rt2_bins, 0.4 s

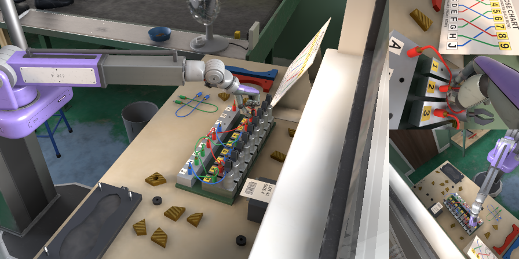R 856 299 86, 36 -22 -91, 51 86 0, 0, tips 15 41 121, 16 61 122, 7 33 73, -8 28 66, -17 31 58. Base. Camera 1186 -884 962, -34 72 -61, 92 40 -4

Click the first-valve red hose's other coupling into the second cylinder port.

0 127 127 120 128 128 128 255 129 132 126 129 123 127 128 128 128 128 128 127 128 128 128 128 128 128
